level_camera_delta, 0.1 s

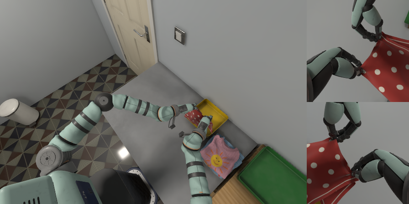R 211 762 280, 50 77 40, 40 -61 68, 0, tips 13 36 103, 19 44 105, 4 44 104. L 147 761 357, 55 74 39, -79 61 -6, 0, tips 13 -42 101, 18 -48 106, 3 -37 101. Base. Camera 983, -10 88 47, 99 11 0

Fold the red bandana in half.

R500499500t503523488i498485493m500494497 L500500500t503481489i499521490m500501499
